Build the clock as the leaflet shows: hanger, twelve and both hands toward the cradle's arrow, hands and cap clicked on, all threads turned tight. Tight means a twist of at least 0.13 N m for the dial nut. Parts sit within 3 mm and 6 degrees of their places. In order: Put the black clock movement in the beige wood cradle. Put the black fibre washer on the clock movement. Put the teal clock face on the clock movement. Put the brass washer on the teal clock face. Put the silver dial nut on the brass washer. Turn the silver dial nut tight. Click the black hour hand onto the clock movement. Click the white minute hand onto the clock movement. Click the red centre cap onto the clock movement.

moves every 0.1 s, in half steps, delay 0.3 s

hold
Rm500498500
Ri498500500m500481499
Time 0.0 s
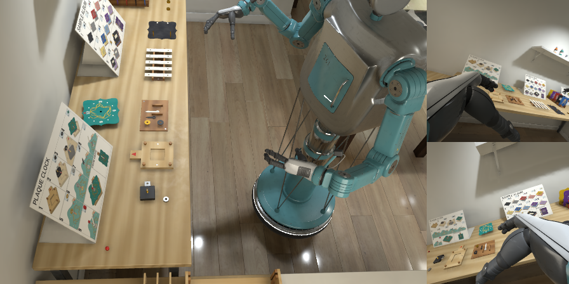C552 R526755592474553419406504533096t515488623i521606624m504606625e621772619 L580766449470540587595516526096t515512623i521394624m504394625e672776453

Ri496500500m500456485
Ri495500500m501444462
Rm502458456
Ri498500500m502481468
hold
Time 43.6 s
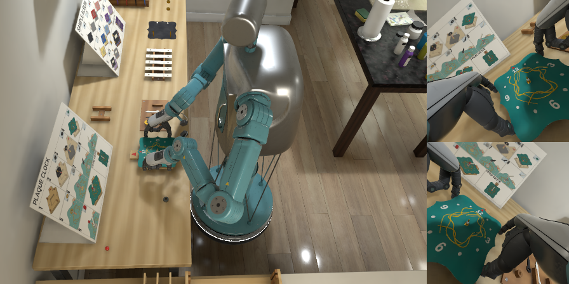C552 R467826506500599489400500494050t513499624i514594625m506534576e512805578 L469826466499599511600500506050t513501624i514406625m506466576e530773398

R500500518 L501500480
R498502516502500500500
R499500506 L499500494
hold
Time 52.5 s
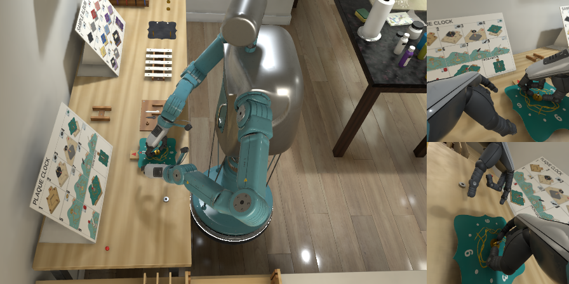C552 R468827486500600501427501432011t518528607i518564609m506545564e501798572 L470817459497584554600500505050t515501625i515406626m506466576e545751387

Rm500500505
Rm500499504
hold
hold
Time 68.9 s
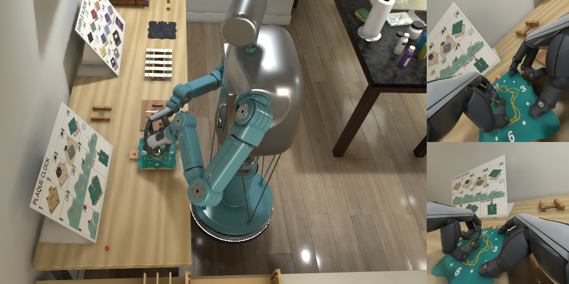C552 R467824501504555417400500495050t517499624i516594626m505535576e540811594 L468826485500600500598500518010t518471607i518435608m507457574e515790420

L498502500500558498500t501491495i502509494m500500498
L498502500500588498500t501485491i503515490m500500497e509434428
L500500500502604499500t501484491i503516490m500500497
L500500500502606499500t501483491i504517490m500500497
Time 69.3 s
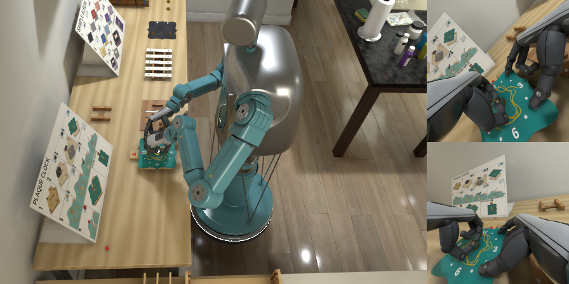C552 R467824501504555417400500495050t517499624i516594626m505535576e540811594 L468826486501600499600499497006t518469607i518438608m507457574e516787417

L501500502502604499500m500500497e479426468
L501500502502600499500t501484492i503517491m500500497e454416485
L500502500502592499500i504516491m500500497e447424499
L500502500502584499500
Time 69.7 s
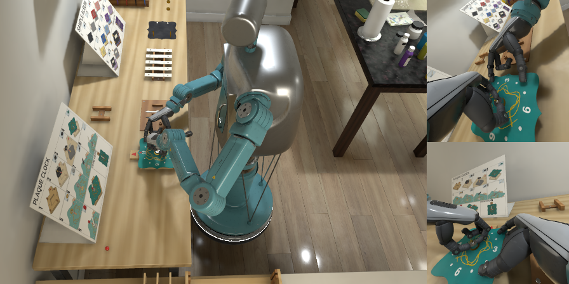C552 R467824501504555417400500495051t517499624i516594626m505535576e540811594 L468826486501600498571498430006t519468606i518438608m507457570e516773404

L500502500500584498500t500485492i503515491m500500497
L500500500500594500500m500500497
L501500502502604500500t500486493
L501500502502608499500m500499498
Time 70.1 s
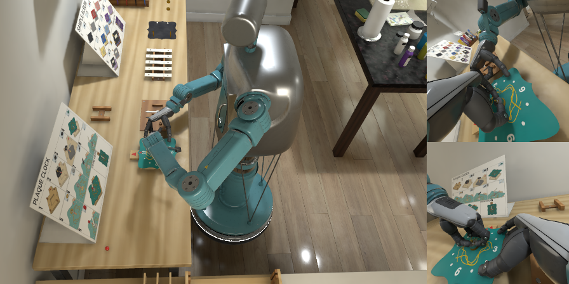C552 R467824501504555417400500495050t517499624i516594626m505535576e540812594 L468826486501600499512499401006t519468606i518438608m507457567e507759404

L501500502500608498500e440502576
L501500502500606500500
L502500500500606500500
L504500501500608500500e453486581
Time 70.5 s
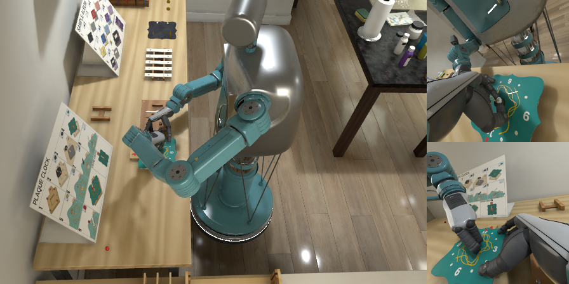C552 R467824501504555417400500495051t517499624i516594626m505535576e540812594 L468826486500600500441500420006t518468606i518438608m507456564e496761415

L502500500498594500500i503514492m500499499
L502500500498554500500
hold
Lt501487493
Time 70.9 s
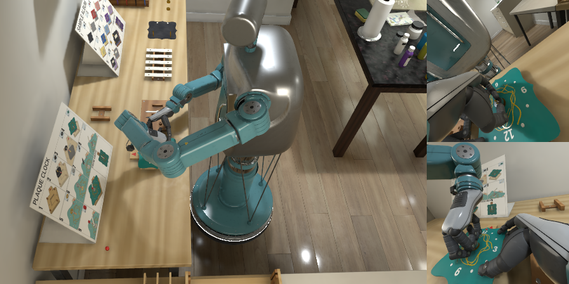C552 R467824501504555417400500495051t517499624i516594626m505535576e540811594 L469826486500600500401500484006t518468607i518439608m507456563e485760431

hold
L500500498500504502500t500491496i500509495
L500500498500510500500t500498499i500502499
L500500500500510500500t500501500i500499500
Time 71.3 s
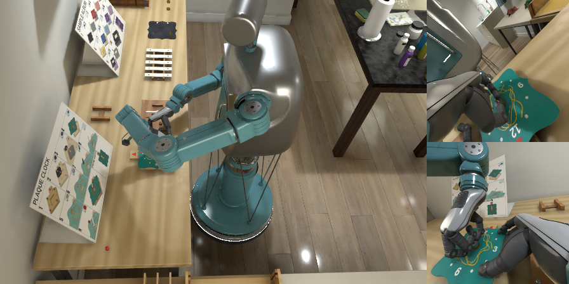C552 R467824501504555417400500495051t517499624i516594626m505535576e540811594 L469826486501600500400501499007t518468607i520439608m507455562e483759437

L500502500500492502500t500502500i501498500e499494496
L500502500500466502500t500503500i501498500
L500500500500430500500i500497500
L498502500500404500500t500502500i500498500
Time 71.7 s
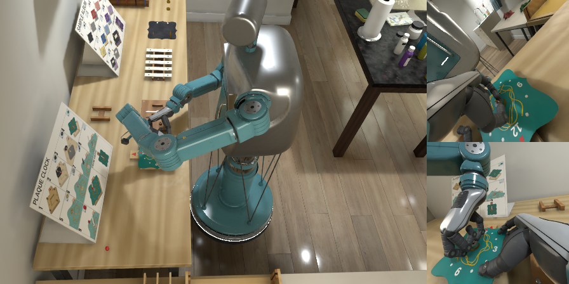C552 R467824501504555417400500495051t517499624i516594626m505535576e540811594 L469826486501600500400501504008t518469607i519438608m507455562e483759437

L499502498500392500500e545504418
L499500498500388500500
L496500499500388500500t500499500i499499500m500501505
L496500499500392502500m500501506e557490425
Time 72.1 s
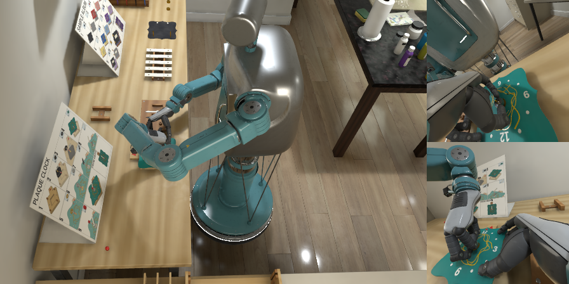C552 R467824501504555417400500495050t517499624i516594626m505535576e540811594 L469826486500600499413500451012t518472607i520435608m507455562e487760428

L499500498501398502500i498500499m500500506
L499500498501404502500m499500506
L500500498502410500500m499500505
L502498500502416500500m500501505e548526473
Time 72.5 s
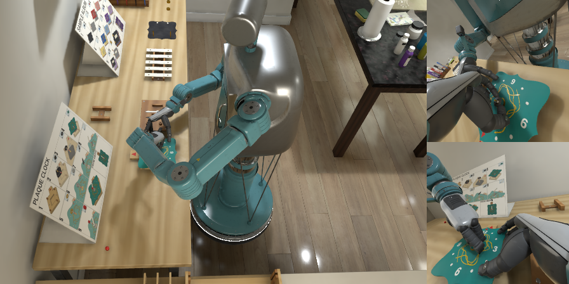C552 R467824501504555417400500495050t517499624i516594626m505535576e540811594 L468827486500600498475498403012t518472607i519434608m507456567e498759412

L504500501502414500500m500500502e560564484
L500502500500406502500m500500502e558584500
L499500498500398502500
L497498497500392502500
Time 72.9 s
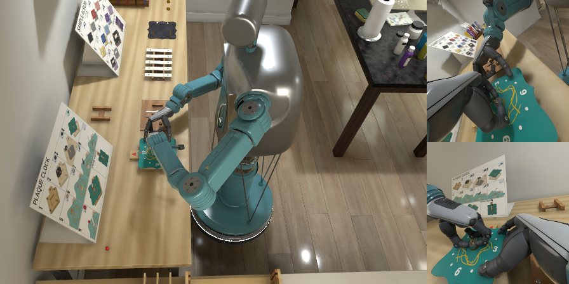C552 R467824501504555417400500495050t517499624i516594626m505535576e540811594 L468826486501600499539498408011t518471607i518435608m506456573e508759403

L497498497499388504500
L500500500500388502500
L502500500498398501500
L502500500498438501500
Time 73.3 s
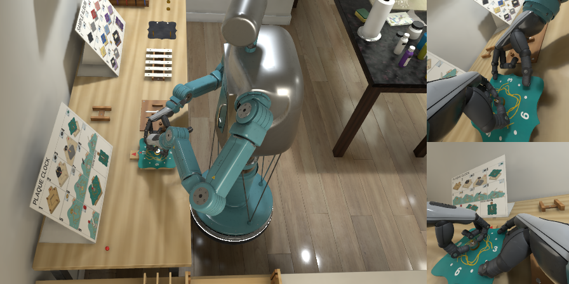C552 R467824501504555417400500495050t517499624i516594626m505535576e540811594 L468826485501600500592499460011t518471607i518435608m506456574e516775406

L502500500498478500500
L500502498
L500502500498500500500
hold
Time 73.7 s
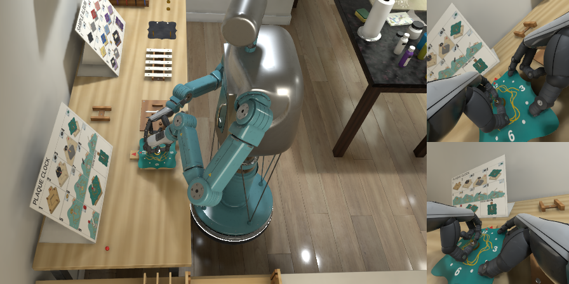C552 R467824501504555417400500495050t517499624i516594626m505535576e540811594 L468826485500600500598500518011t518471607i518435608m506456574e515789420

hold
L498500500500508500500t499497499i500503500
L498500500500516500500t499495499i500505500
L498500500500522500500t500495500
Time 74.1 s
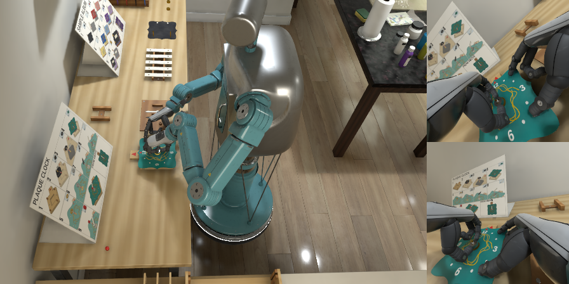C552 R467824501504555417400500495050t517499624i516594626m505535576e540811594 L469826485500600500598500518011t518471607i518435608m506456574e515790421

L498500500500528500500t500501500i500500499
L498502500500558500500t501495497i501506496m500500498e506456448
L498502500500588498500t501488493i502512493m500500497
L498500500502604499500t502484492i503515492m500500497
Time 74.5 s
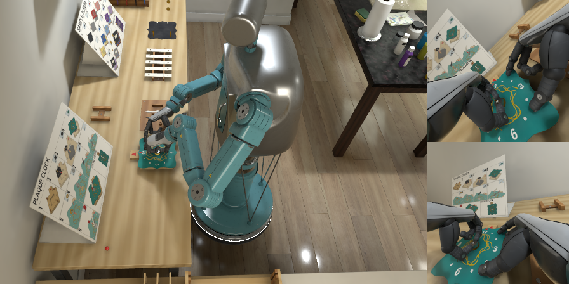C552 R467824501504555417400500495050t517499624i516594626m505535576e540811594 L468826485500600499600500505007t517469607i518437608m506456574e515788418

L500502500502606499500t501484492m500500497
L500502502502602499500t501483491i503516492m500500497e478426470
L501502502502596499500m500500497e456418487
L500502500502588499500m500500497e446422501
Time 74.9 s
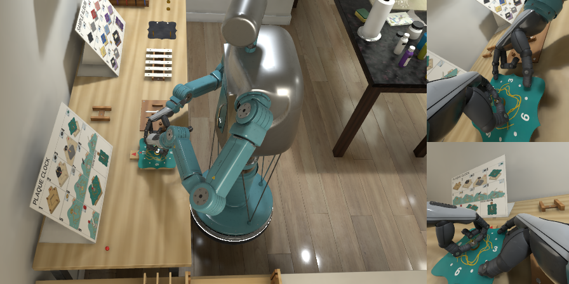C552 R467824501504555417400500495050t517499624i516594626m505535576e540811594 L468826486500600499583499444006t519468606i518438607m506456571e517776406

L500502500500582498500m500500497
L500502500500584500500
L502502500500594500500m500500497
L501502502500602498500
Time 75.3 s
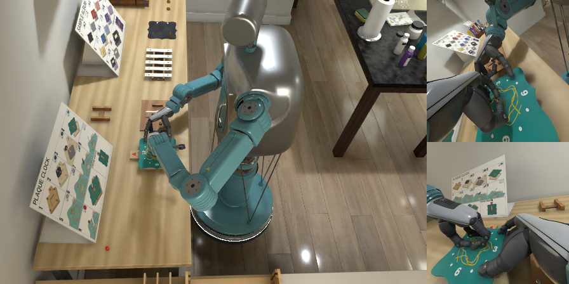C552 R467824501504555417400500495051t517499624i516594626m505535576e540811594 L468826486500600499529499404006t518468606i522438607m506456568e509760403

L501502502500608498500
L502502500500608500500t502484491m500499498e441504574
L504502501500608500500
L504502501498608500500
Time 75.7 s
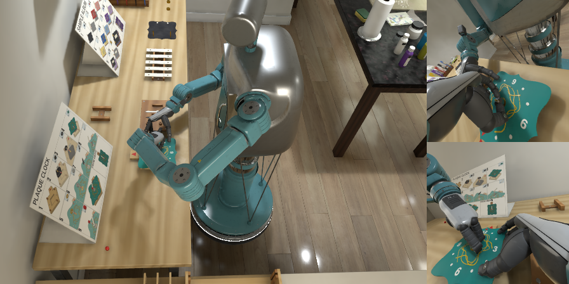C552 R467824501504555417400500495050t517499624i516594626m505535576e540811594 L468826486500600500460500408005t518468606i522438608m506456564e499759411

L504502501498606500500t502485492i499514492e453488581
L502502499498596500500t503485492
L502500499498558500500
L502502500498522500500t502486492i502513493
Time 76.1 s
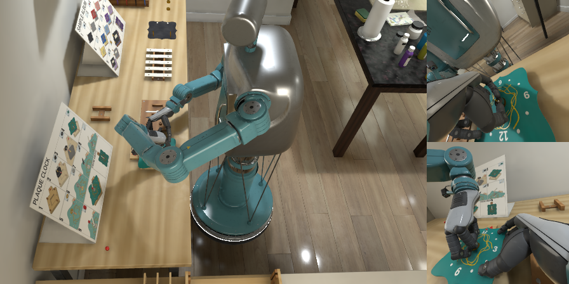C552 R467824501504555417400500495051t517499624i516594626m505535576e540811594 L468826486500600501406500465006t518468607i522439608m506455563e488760427

L500502500
hold
L500502500500500502500t501490495i502509495
L500502500500508502500t500497499i500503499
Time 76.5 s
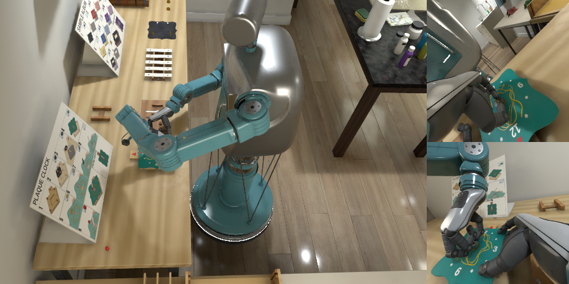C552 R467824501504555417400500495050t517499624i516594626m505535576e540811594 L468826486501600500400501500007t519468607i518438608m506455563e483758437

L500502500500510500500t500501500i500499500e497492505
L500502500500494500500t500502500i500498500
L500502500500470500500t500503500i500497500
L498502500500434500500
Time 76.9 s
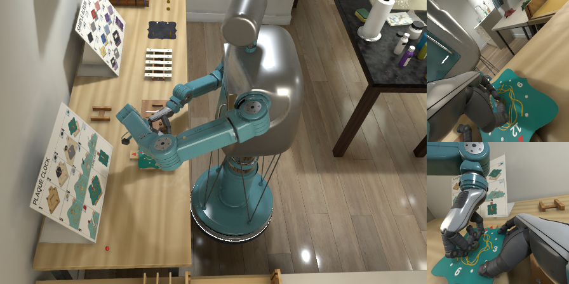C552 R467824501504555417400500495050t517499624i516594626m505535576e540811594 L469826486500600499400500504007t519469607i518439608m506455563e482758437

L498500500502406500500t500502500e534506430
L499500498502392500500
L499500498500390500500t499500500m500500502
L496500499500390500500m500501506e557496417
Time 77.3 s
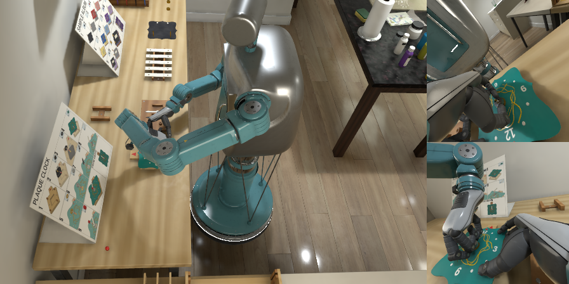C552 R467824501504555417400500495050t517499624i517594626m505535576e540811594 L468827486500600499404500471011t519471607i518436608m506455563e484758433

L498500500502390500500t499499500m500502507
L499498498502398500500m500501507
L499500498502404500500m500500506
L500500500501410502500t499500500
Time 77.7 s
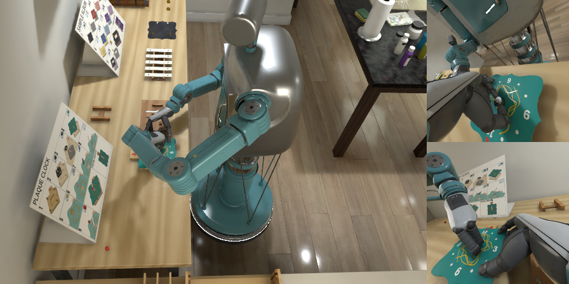C552 R467824501504555417400500495050t517499624i517594626m505535576e540811594 L468827486500600499456499410011t518472607i518435608m506456567e494759416

L502500500502418500500e544516472
L502498500502418500500e552552482
L500500500500410500500e557580495
L499500498500400500500
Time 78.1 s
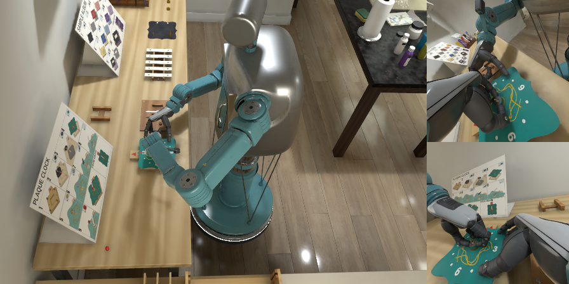C552 R467824501504555417400500495050t517499624i516594626m505535576e540811594 L468827486500600499523499403011t518471607i518435608m506457573e505756404

L499500498500392502500
L499500498499388504500
L498500500500388502500
L500500500498394501500
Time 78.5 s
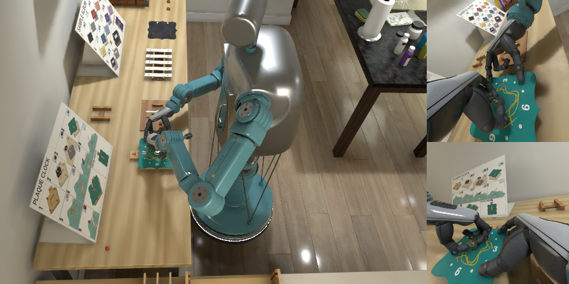C552 R467824501504555417400500495050t517499624i516594626m505535576e540811594 L468827486501600500580499439011t517471607i518435608m506456574e515770403

L502500500498430500500
L502500500498472500500
L500502498
hold
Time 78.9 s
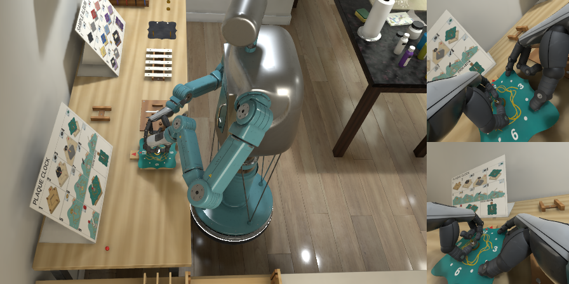C552 R467824501504555417400500495050t517499624i517594626m505535576e540811594 L468826486500600501599500512011t517471607i518435608m506456574e515786416

hold
hold
L500500500498508500500t500495500i500505500
L500500500498516500500
L500502500500520500500i500505500
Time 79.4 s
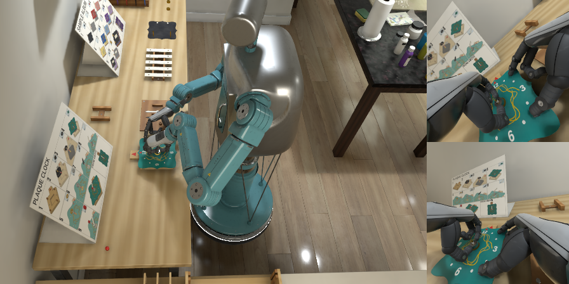C552 R467824501504555417400500495050t517499624i517594626m505535576e540811594 L468826485500600500598500518011t517471607i518435608m506456574e514789420

L498502500500528500500t501498498i501503498
L498502501500558500500t501492495i502509494m500500498e506456450
L498502501500588498500t501485492i503515491m500500497
L500500500500604498500t501483492i503515491m500500497
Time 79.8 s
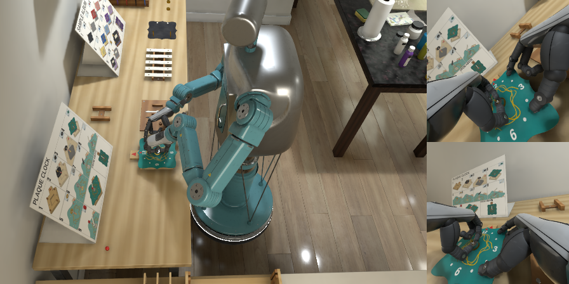C552 R467824501504555417400500495050t517499624i516594626m505535576e540811594 L468826485500600499600500508006t517469607i518438609m506456574e515787418

L500502500502606499500t501482491i503517491m500500497
L500502500502600499500m500500497
L500502502502592499500t502483491m500500497e468438488
L501502502500588498500i500516491m500500497
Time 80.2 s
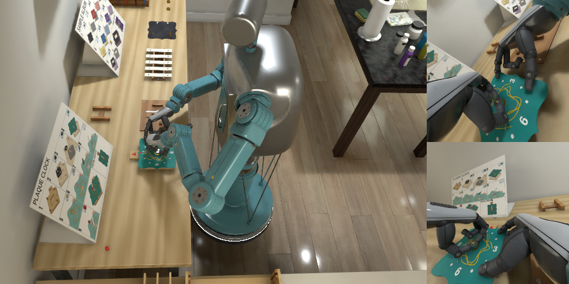C552 R467824501504555417400500495050t517499624i516594626m505535576e540811594 L468826486500600498588499453006t518468606i518438608m506456571e516776406

L500502500500584498500t502484492i499515491m500500497
L500502500500586500500t502485492m500500497
L498502501500596500500t502486492i503515491m500500497
L500502502500604498500t502486493i503514492m500499498
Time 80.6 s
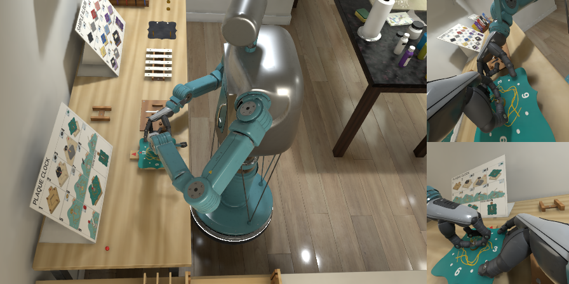C552 R467824501504555417400500495051t517499624i516594626m505535576e540811594 L468826486500600499537499407006t517468606i521439608m506456567e510763403

L501502502500606498500t501487493i503513492m500499498
L501502502500608498500t501487494
L502502500500608498500i502513493e439498580
L502500500498608500500t501488494
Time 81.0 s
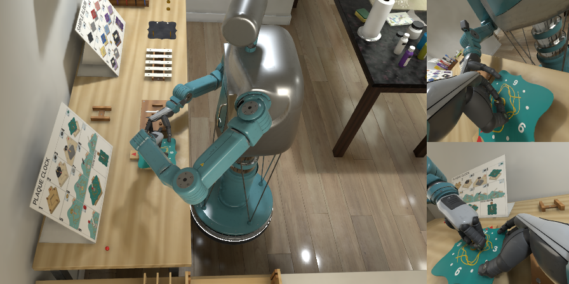C552 R467824501504555417400500495050t517499624i516594626m505535576e540811594 L468826486500600499469499405006t518468607i518438608m506456564e501762411

L502500500498608500500e451484581
L502500500498598500500
L502500500498560500500
hold
